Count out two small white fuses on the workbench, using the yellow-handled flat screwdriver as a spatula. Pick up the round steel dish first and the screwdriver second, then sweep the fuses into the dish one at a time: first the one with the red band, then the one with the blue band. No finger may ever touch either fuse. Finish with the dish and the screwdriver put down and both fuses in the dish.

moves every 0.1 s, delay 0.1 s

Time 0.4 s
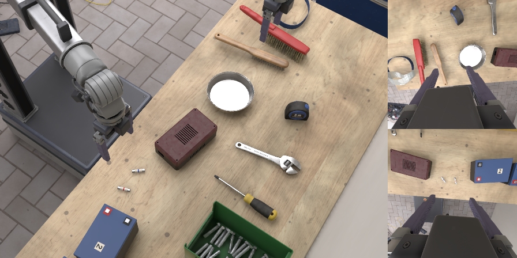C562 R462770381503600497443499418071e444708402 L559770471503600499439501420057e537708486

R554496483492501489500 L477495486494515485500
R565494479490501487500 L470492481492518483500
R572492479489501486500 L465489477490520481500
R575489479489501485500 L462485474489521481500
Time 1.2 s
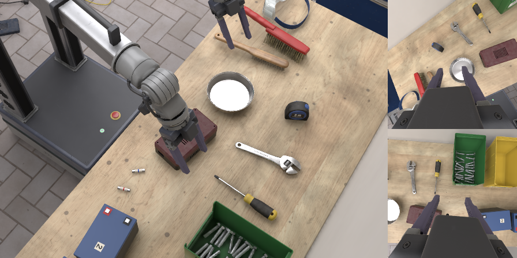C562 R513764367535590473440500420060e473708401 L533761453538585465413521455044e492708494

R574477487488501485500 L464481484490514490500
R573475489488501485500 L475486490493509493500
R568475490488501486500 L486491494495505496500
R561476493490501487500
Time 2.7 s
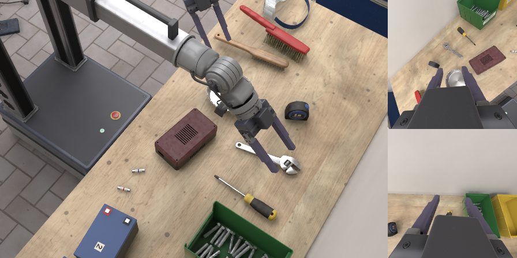C562 R555750362558567454438500422060e499708406 L523756448541577451410526466044e480708498

hold
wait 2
R500500501 L499500500
R500503501e500505500 L499504500e500505500
R499509501e500510500 L499509501e500510500
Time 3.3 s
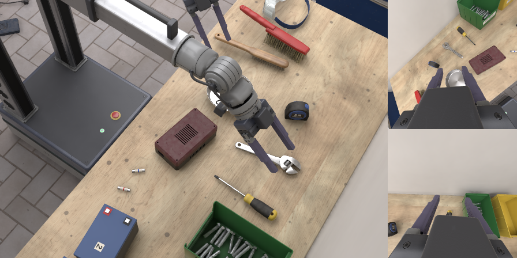C562 R555750362558567454438500422060e498708406 L522756448541577451410526466044e480708498

R499515501e500516500 L500515501e500516500
R499520501e500521500 L500520501e501521500
R500525501e501524499 L500526500e502524499
R500529500e502526498 L499530501e502526497
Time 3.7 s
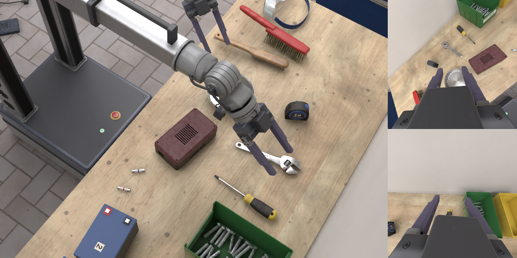C562 R555756363558567454438500422060e498715406 L522762448541577451410526466044e480715498

R500531500e503526498 L499531501e502526497
R499530500e502525498 L499530501e502525498
R499527501e500526500 L500528500e501526499
R499528501e500526500 L500529501e501526499
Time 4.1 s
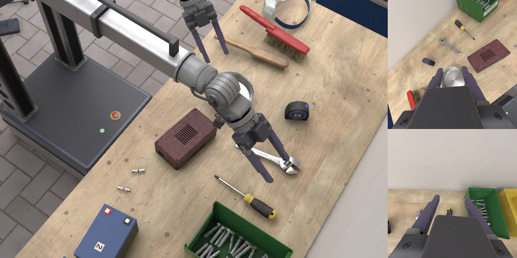C562 R555767362557568455438500422060e499725406 L522773448540578452409525466044e481725497

R500527501e500526500 L499528501e501526499
R500527501e501525500 L499528501e501525500
R500527501e500526500 L499528500e500526500
R499527501e500526500 L500528500e501526499
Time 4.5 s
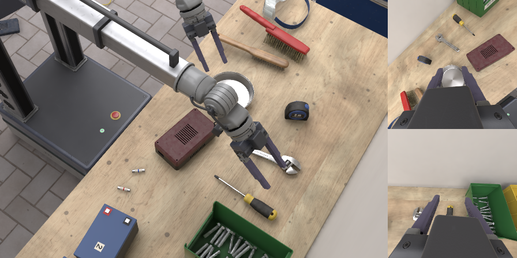C562 R555777362557568455438500422060e499735406 L522783448540578452409525466044e481735497

R499527501e500526500 L500528501e501526500
R499528501e500525499 L500529501e501525500
R499527500e500526499 L499528501e500526500
R500528500e501526499 L499529501e500526499
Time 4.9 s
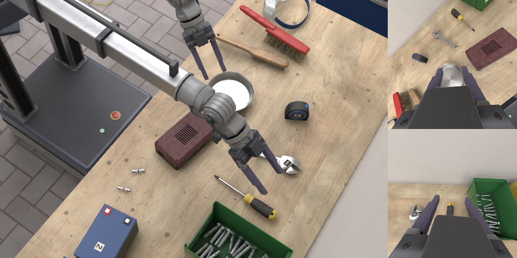C562 R555787363557568455438500422060e499745406 L523793448540578452409525466044e481745497

R500527500e501525500 L499528501e500525500
R500527501e500526500 L499528501e501526500
R499527501e500526500 L500528500e501526500
R499527501e500525500 L500528500e501525499
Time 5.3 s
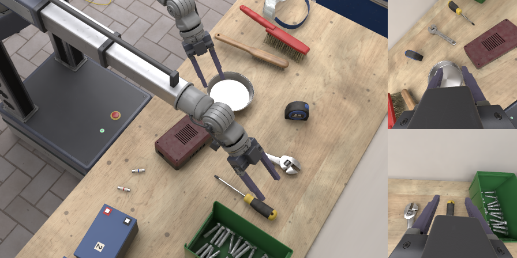C562 R555797362557568455438500422060e499755406 L522803448540578452409525466044e481755497

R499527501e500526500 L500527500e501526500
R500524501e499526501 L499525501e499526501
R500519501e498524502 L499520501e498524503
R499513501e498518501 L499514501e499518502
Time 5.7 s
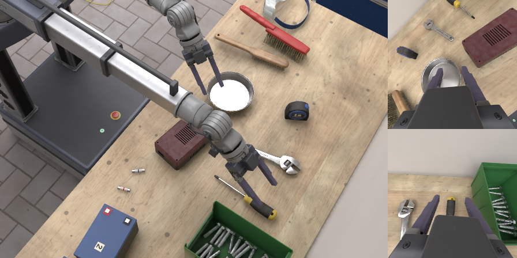C562 R555807363558567454438500422060e499765406 L522813448541577451410526466044e480765498

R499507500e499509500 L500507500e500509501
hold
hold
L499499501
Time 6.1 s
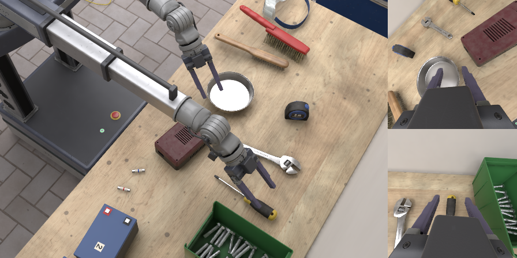C562 R555810362558567454438500422060e498768406 L523816448541577450410526466044e480768498

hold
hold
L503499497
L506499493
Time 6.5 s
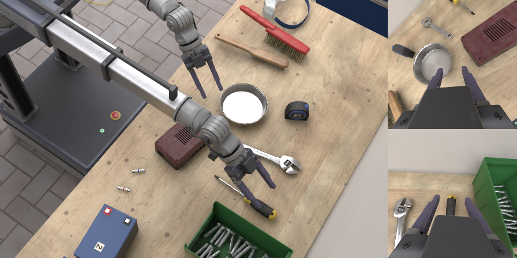C562 R555810362558567454438500422060e498767406 L522816448541577451410526466044e480767498

L512499485
L515499481
L515499481
L511499487
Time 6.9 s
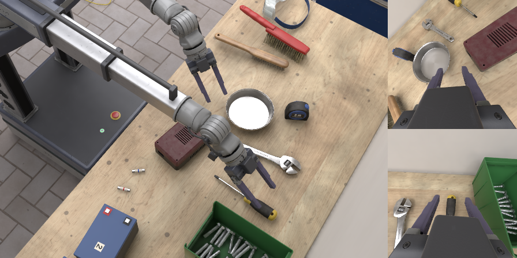C562 R555810362558567454438500422060e498767406 L527816443541577451410526466044e486767492

L505499493
hold
hold
hold
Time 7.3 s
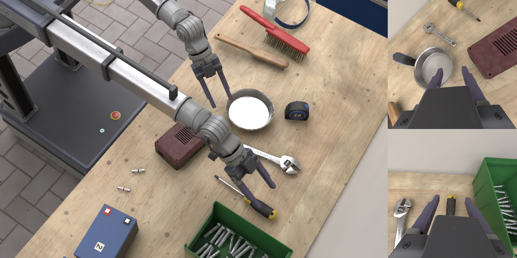C562 R555810362558567454438500422060e498767406 L529816440541577451410526466044e487767490

L503499498
L507499494
L513499487
L516499482
L515499483
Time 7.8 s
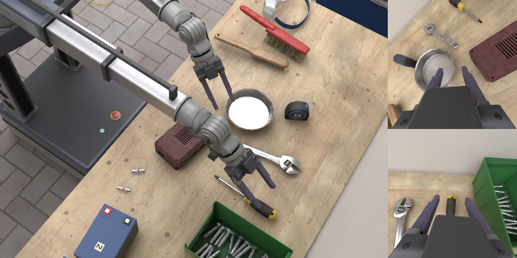C562 R555810362558567454438500422060e498767406 L533816437541577451410526466044e491767485

L510499488
L505499495
hold
hold
